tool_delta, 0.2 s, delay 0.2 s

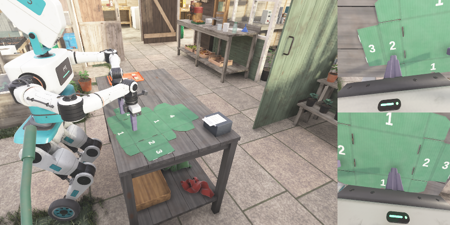R -187 653 858, 0 100 0, 52 0 -85, 0. L -290 653 1028, 0 100 0, 52 0 -85, 0. Base. Camera 689, 0 54 84, 100 -1 0

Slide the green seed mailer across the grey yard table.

R500501523500500499500 L499501524500500500500 B500500500
